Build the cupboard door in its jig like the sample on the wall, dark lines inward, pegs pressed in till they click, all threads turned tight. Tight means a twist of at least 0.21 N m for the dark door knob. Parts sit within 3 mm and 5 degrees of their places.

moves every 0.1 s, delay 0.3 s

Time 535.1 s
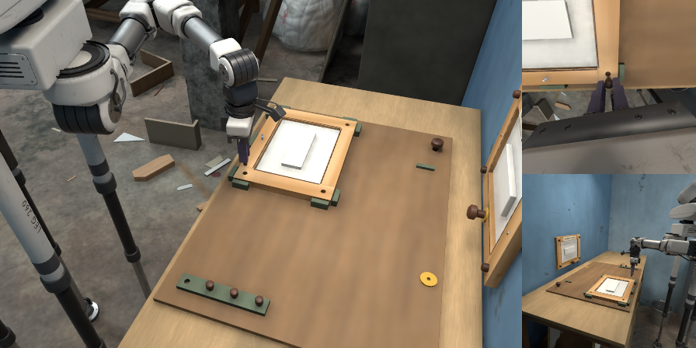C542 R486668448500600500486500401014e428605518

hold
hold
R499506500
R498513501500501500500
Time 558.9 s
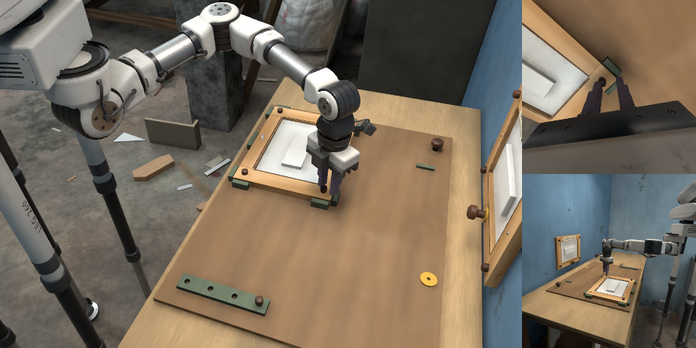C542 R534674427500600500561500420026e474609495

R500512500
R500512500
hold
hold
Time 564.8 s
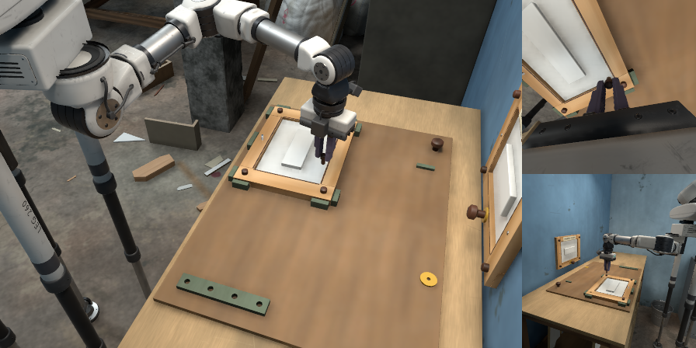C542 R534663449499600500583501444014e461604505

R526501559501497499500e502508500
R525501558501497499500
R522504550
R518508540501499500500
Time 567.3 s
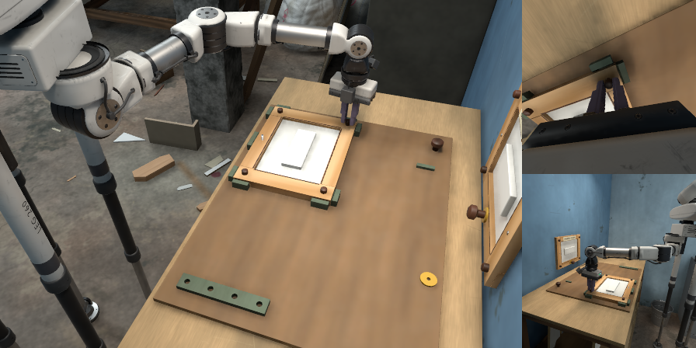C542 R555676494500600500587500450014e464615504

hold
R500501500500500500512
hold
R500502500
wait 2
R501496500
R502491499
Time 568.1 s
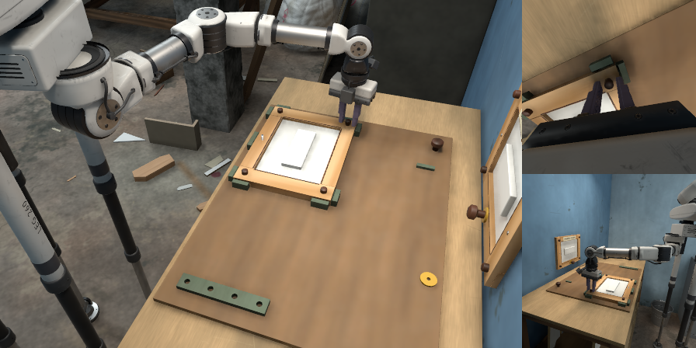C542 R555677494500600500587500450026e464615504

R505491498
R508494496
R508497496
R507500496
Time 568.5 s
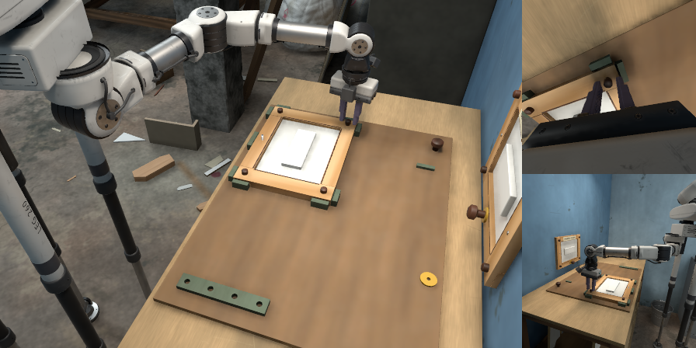C542 R556674494500600500587500450026e465614503

R504504498
R502507499
R500509500
R500512500
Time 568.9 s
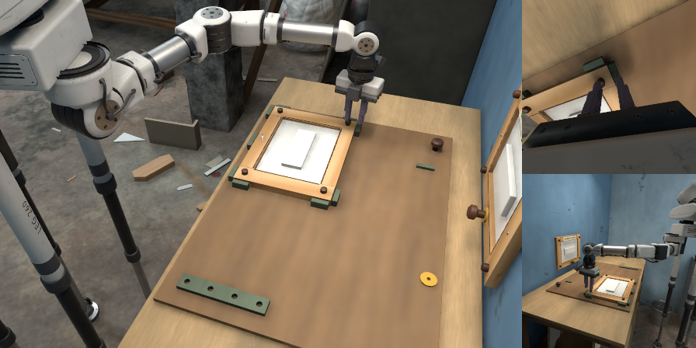C542 R559674492500600500587500450026e468614501

R500513499
R500514499
hold
hold
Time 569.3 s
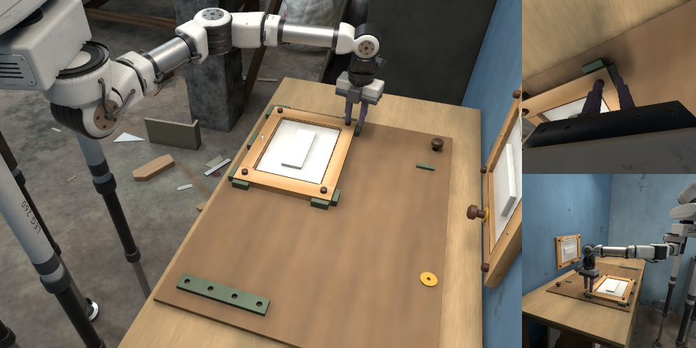C542 R559676493500600501587500451026e468615501

R500504499
R500495497
R502481488
R504470477499499500520
R507476460500498500500
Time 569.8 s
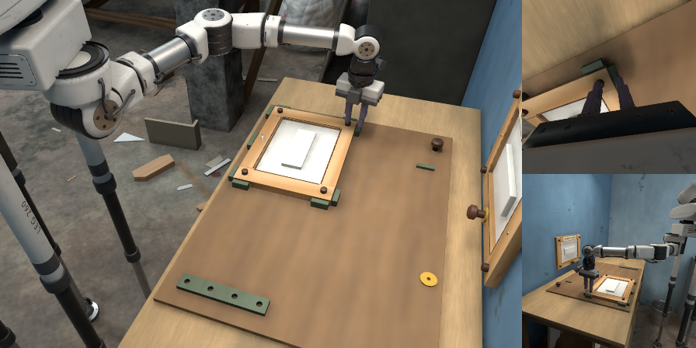C542 R559676493500600501587501450026e468614501

R509490446500497500500
R510498439500497500500
R510500438500497500500
R510500437500497500500
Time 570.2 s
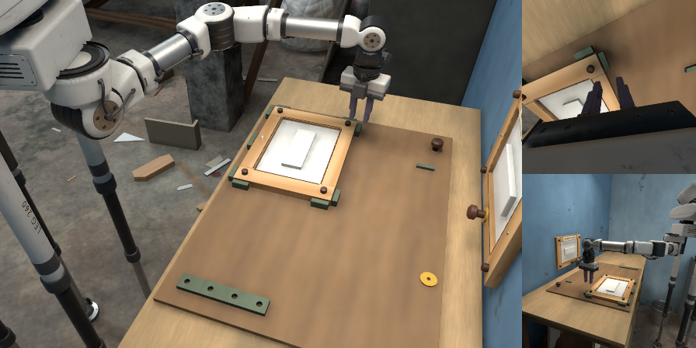C542 R561667480500600500588500452037e472609497

R511500437500497500500
R511500437499497500500
R510500438499496500500
R510500438500496499500
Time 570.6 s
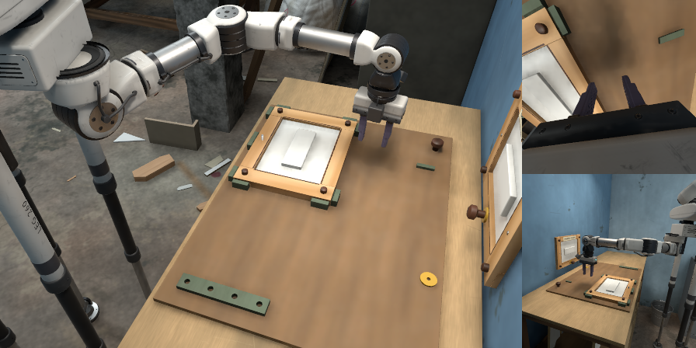C542 R565666454500600501590501456046e482608486

R510500437500497499500
R511500437500497500500
R510501437500497500500
R510501438500497500500
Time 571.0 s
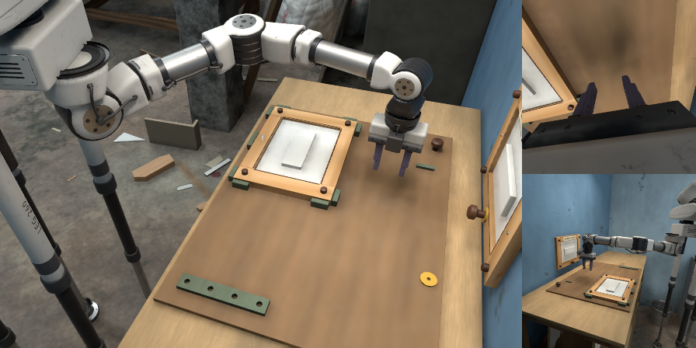C542 R569666427500600500592500461046e491608471

R511500438500497500500
R511500438500497499500
R510501440500497499500
R508506448
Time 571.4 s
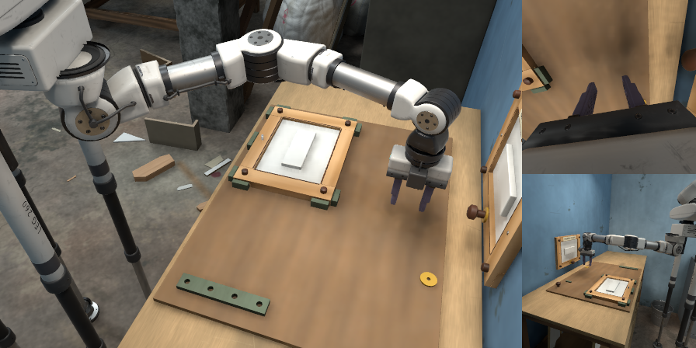C542 R573666401500600500594500465046e499609450

R507510459500498500500
R505513476
R502513489
R501508498
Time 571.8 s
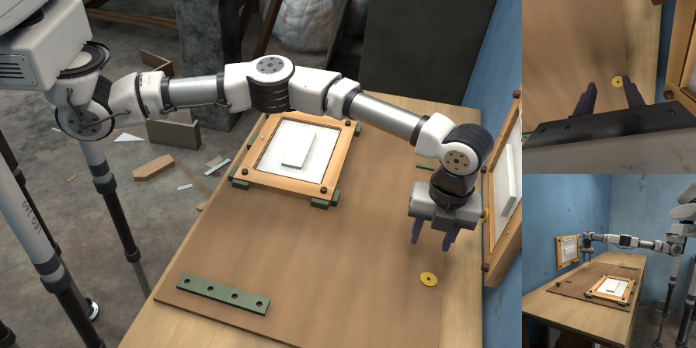C542 R576668375500600500595500469046e502612426

hold
hold
hold
hold
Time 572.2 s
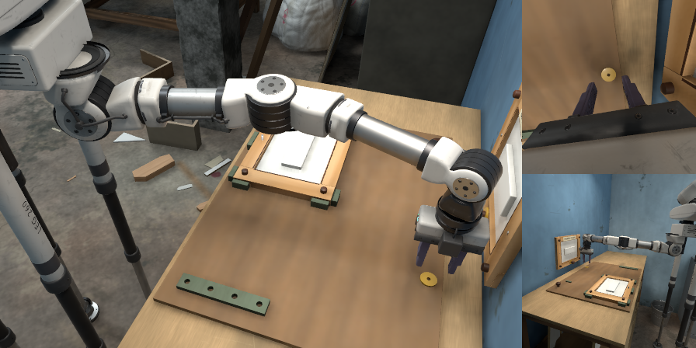C542 R577672373500600500595500469046e501614423

R500506500
R499513500
R499521499
R499524499
R499520500
R499513500500500499472
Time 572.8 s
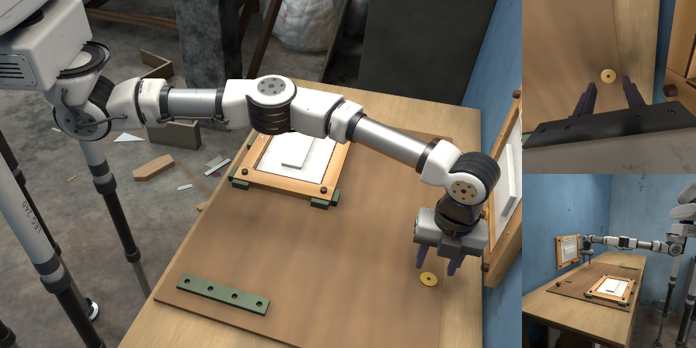C542 R577675372500600500595500469046e502616423

R500507500
hold
R500501500
hold
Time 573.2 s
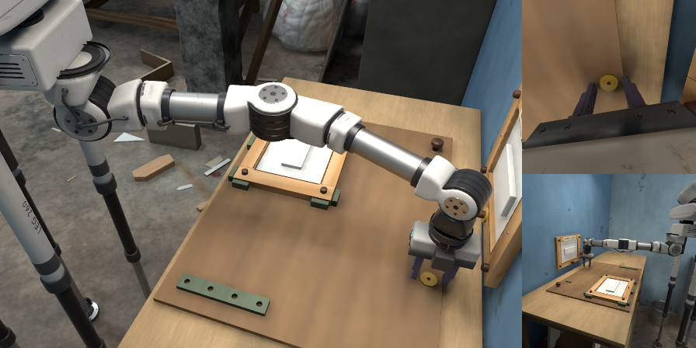C542 R576683372501600500595499469046e502619424

hold
hold
hold
hold
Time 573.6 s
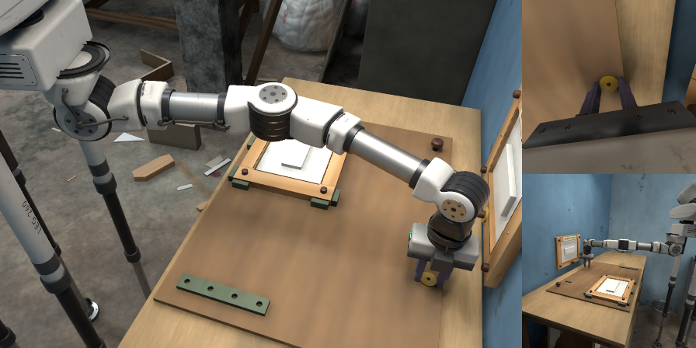C542 R577683372501600500595499469030e502619424

R500493500
R500483501
R498468504500499500500
R493460510500498500500
R482467524500496500500
R471482539500494501500
R463494549499492501500e488493576
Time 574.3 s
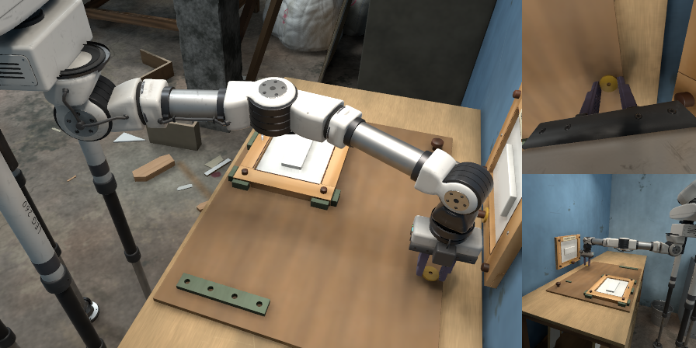C542 R575672374501600500596499471030e502613428

R460498551499492501500
R459500552499492501500
R459501552500491501500
R460501552500491501500
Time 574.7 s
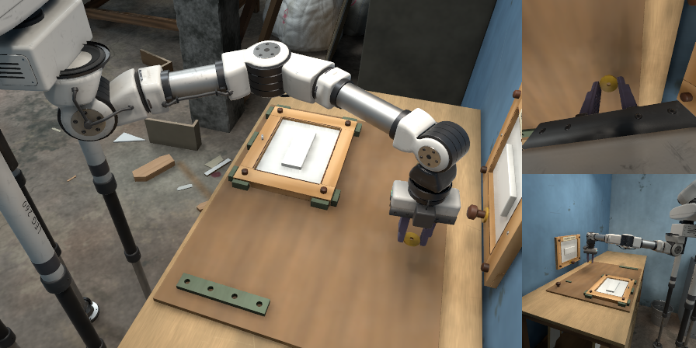C542 R564667390502600500598498479030e497608458

R460500552500491501500
R460500553500492501500
R459500552500492501500
R460500552500491501500
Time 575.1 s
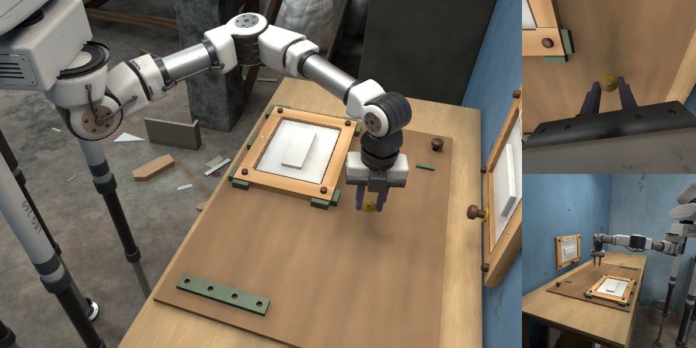C542 R545667415502600501600498493030e484605483

R460500552500491501500
R460501552500492500500e447501538
R460501552500492500500
R460500552500491500500
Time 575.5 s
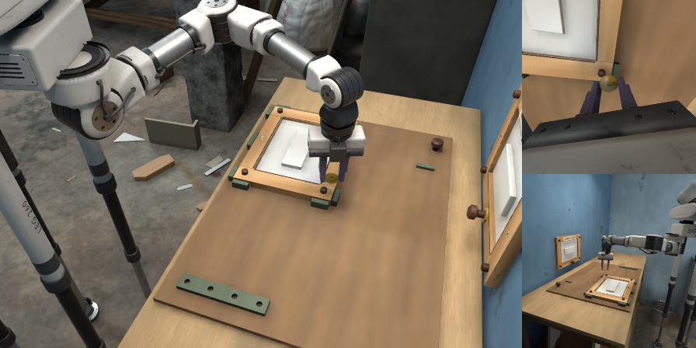C542 R531667434501600501600499504030e465603502

R460500552500491501500
R460500552500492501500
R462501550500492501500
R467504543500493500500
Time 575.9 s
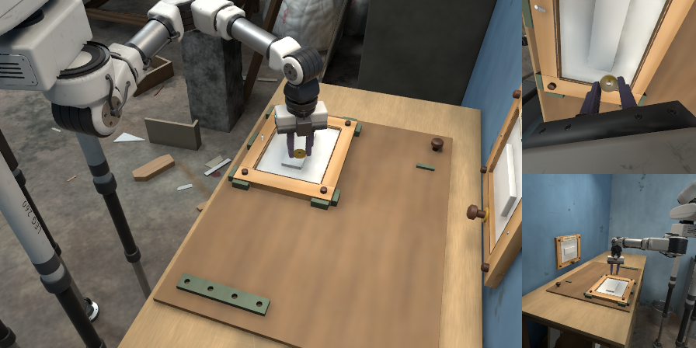C542 R512668459501600501598498518030e440603515

R473508534500494500500
R484511521
R493512510
R498508503
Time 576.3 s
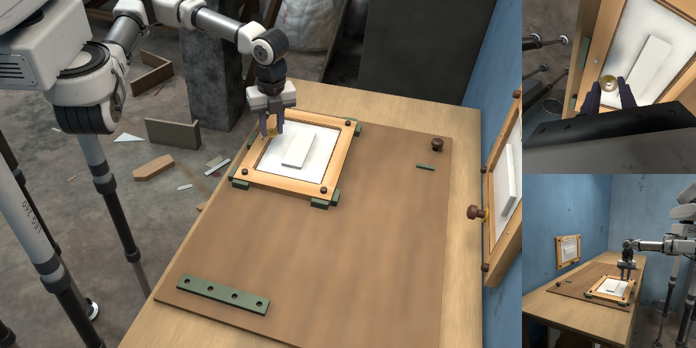C542 R499669476501600501596499526030e417604520

hold
R500500500500499500500
hold
hold
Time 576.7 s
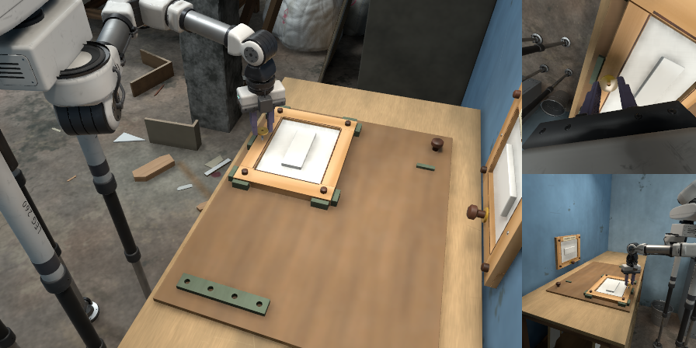C542 R496673480501600501596499528030e415605520

hold
R500502500
R501504499500500501500
R501506499
R500507500
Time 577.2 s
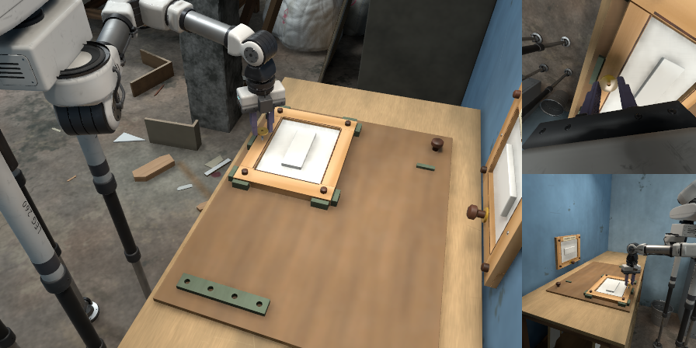C542 R496673480501600501596499529030e415605520

R500506500
R500504500e500506501
R500502500
R500501500
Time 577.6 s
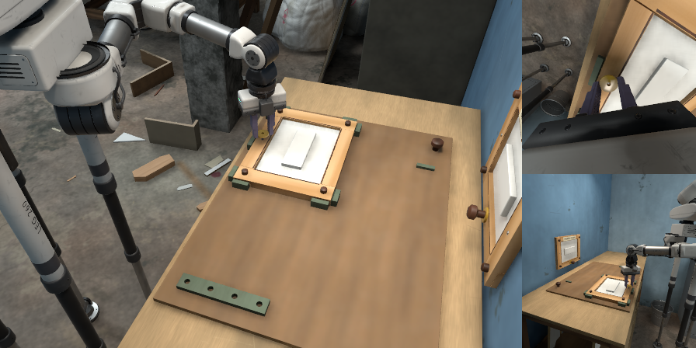C542 R496675480500600501596500529030e416606520

hold
hold
R500503500
R500505500
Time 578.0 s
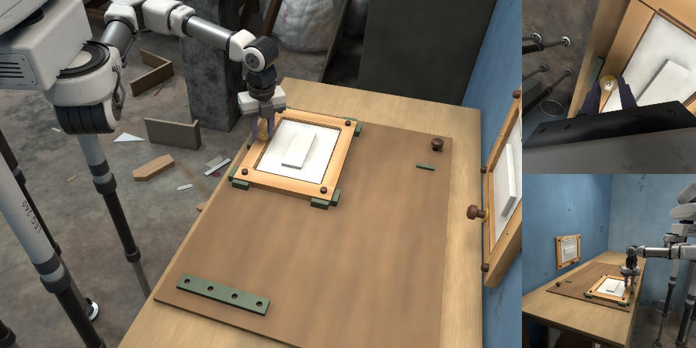C542 R497676480500600501596500529030e416608520

R500506500
R500505500
R500504500
R500502500500500500512
hold
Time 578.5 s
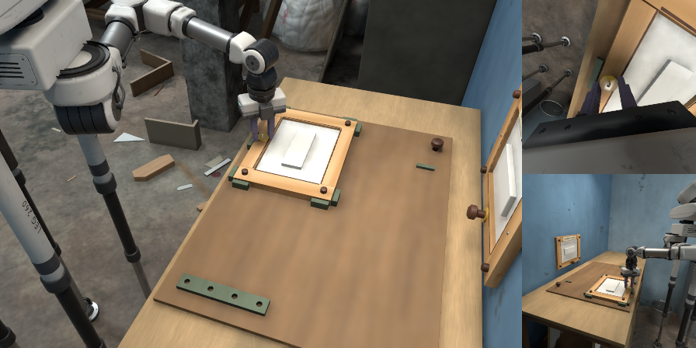C542 R496678480500600501596500529030e416609520

hold
hold
hold
hold
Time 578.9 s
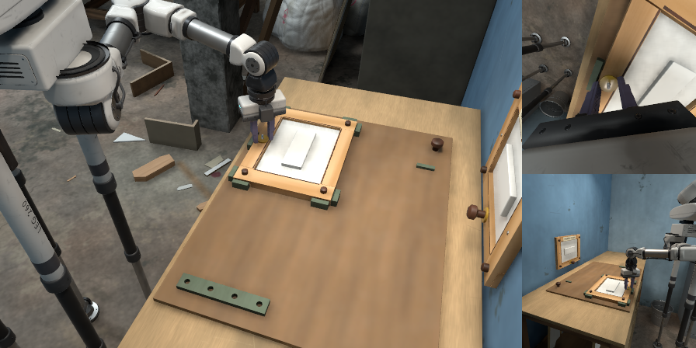C542 R496679480500600501596500529042e416609520

R500492500
R500482500
R500469500
R500462501
R500468501
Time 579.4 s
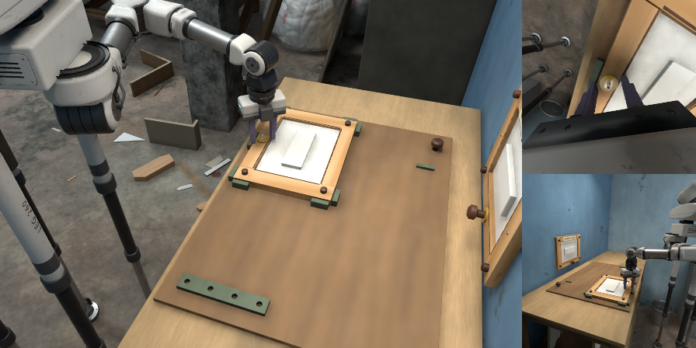C542 R497676480500600501596500529042e416607520

R500479501
R500490500
hold
R500500500
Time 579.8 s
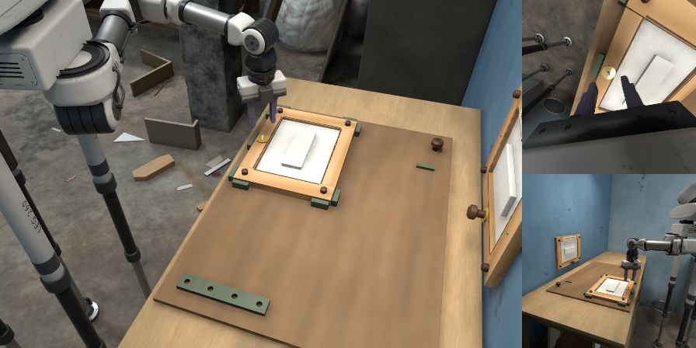C542 R497663480500600501596500529042e414600519

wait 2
B500502500
B501505500
B502509500
B504513500
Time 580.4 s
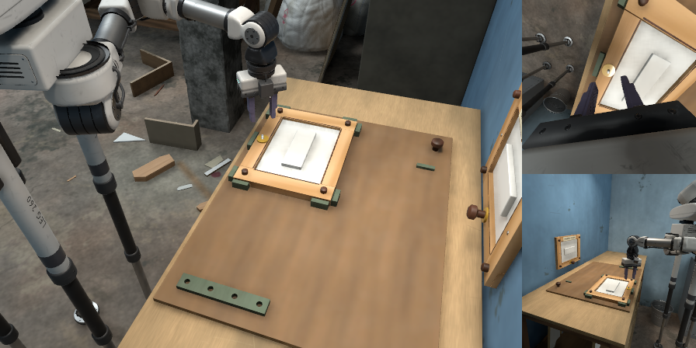C542 R497662480500600501596500529042e414600519

B505517500
B505520500
B505523500
B506527500
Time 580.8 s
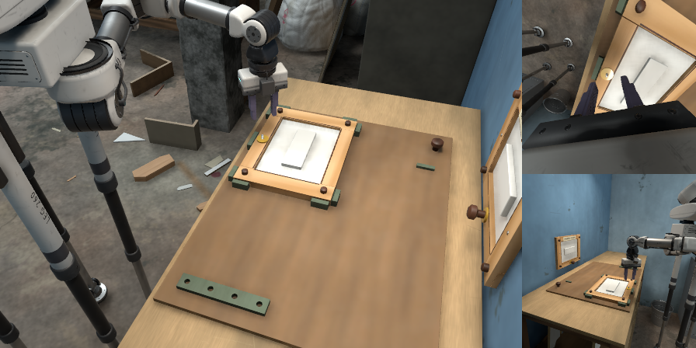C542 R498662484500600501596500529042e416600524

B508530500
B509533500
B509535500
B509537500
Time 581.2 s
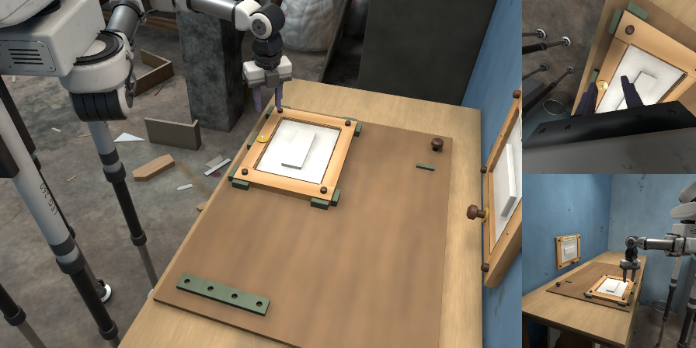C542 R501662494500600501596500529042e420600535

B510539500
B510542500
B511544499
B511545499
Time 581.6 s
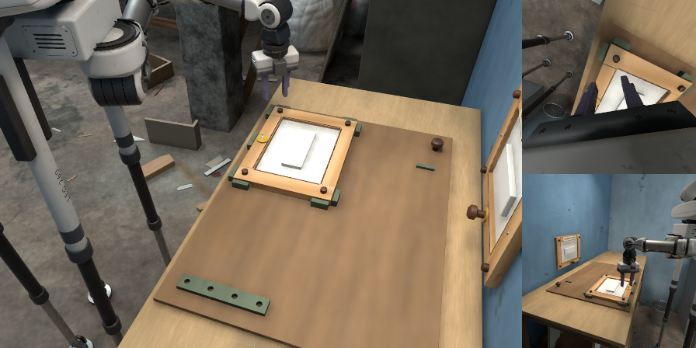C542 R507662511500600501596500529042e425600550

B511545500
B511545500
B512546500
B512547500
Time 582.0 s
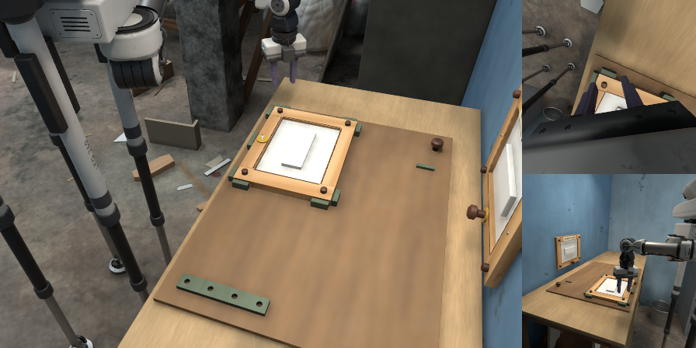C542 R513662527500600501596500529042e432600568

B512546500
B511545500
B511544500
B511543500
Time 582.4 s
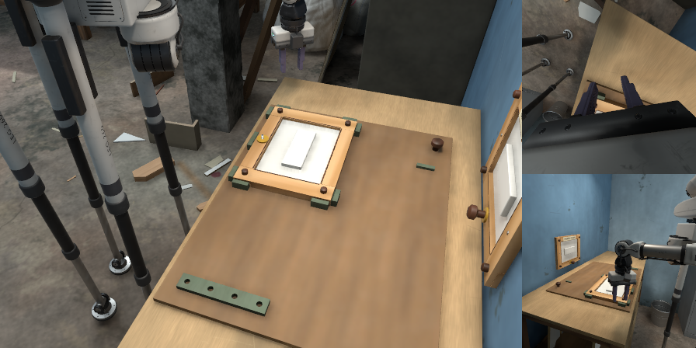C542 R521662548500600501596500529042e439600587

B511542500
B510540500
B509538500
B509535500
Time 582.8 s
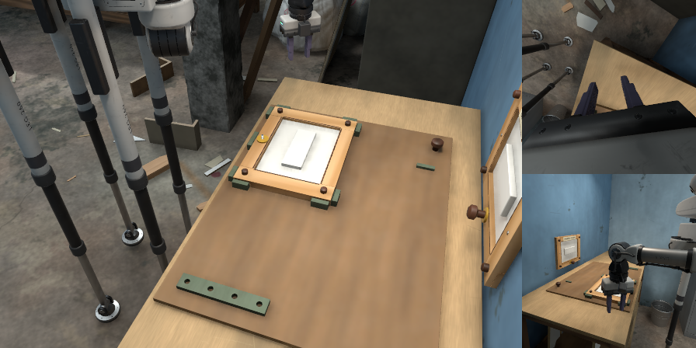C542 R526662563500600501596500529042e445600604

B508533500
B507530500
B507527499
B506524499
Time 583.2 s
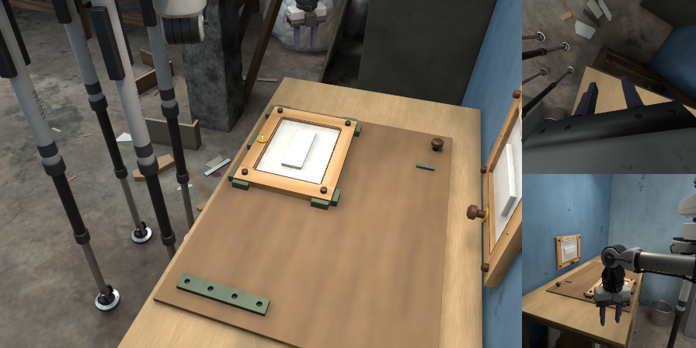C542 R532662579500600501596500529042e450600619

B505520500
B504516500
B503513500
B502510500
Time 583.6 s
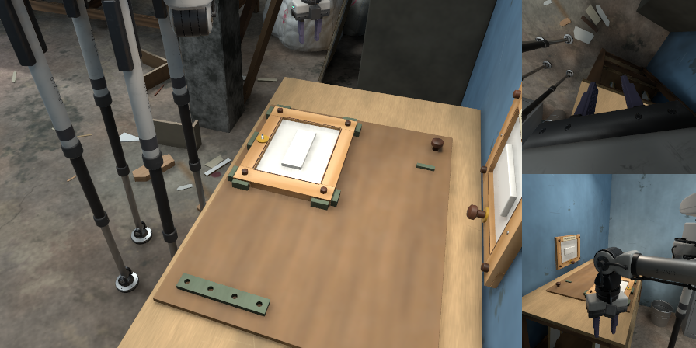C542 R536662589500600501596500529042e454600629

B502506500
hold
hold
hold
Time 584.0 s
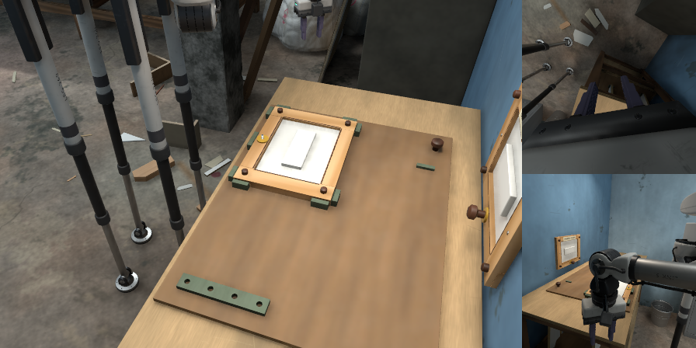C542 R537662594500600501596500529042e455600633

hold
hold
hold
R504498493500501500500
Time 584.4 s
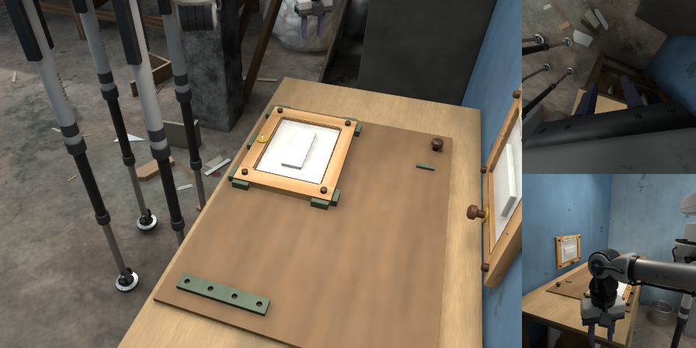C542 R537662594500600501596500529042e455600633

R509496485500502500503
R519496470500504500500
R527498457500506500500
R532500448500508500500
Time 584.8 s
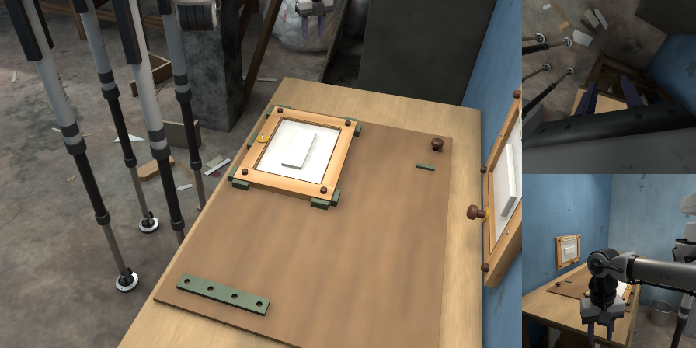C542 R540661590500600501596500527042e459599633

R534501444500508500500
R535500443500508500500
R535500442499508500500e561502473
R536500442499509500500e559505469
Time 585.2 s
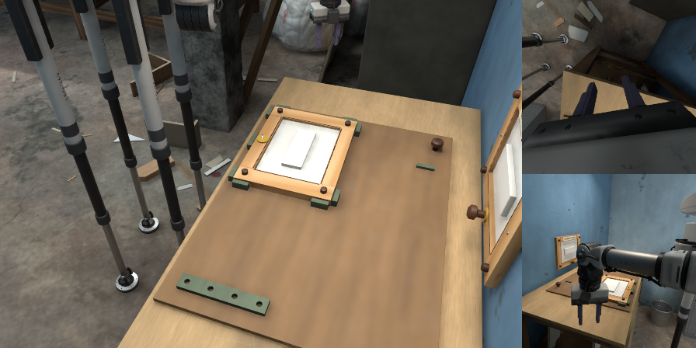C542 R553661568500600501599500516045e481597628

R536501443499509500500
R535501443500508499500
R535501443500508499500
R536500443500508499500
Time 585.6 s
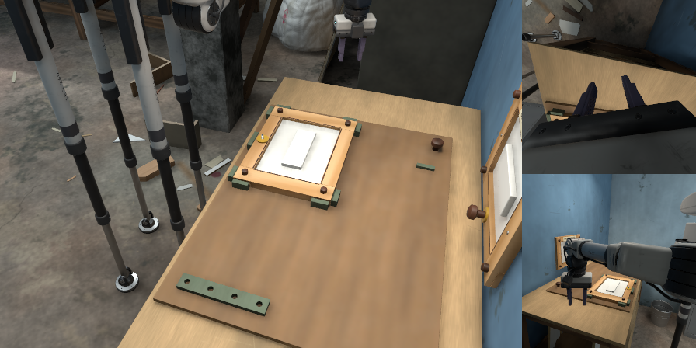C542 R568661543499600500600501504045e507598614

R536500443500508500500
R536500443500508500500
R536501443500509499500
R536501444500509499500
